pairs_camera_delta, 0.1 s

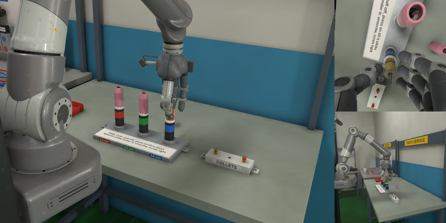R 11 -16 1062, -3 91 41, 24 -39 89, 28, tips 0 -27 176, 30 24 178, 0 24 178, -30 24 178. Camera 570, 3 -91 -41

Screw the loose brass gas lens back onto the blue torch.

position x=+0 y=+0 z=+0 rotation rx=+1.0 ry=-22.8 rz=-10.1 thumb thumb_x=+0 thumb_y=+0 thumb_z=+0 index index_x=+0 index_y=-1 index_z=+0 middle middle_x=+0 middle_y=+0 middle_z=+0 ring ring_x=+0 ring_y=+0 ring_z=+0
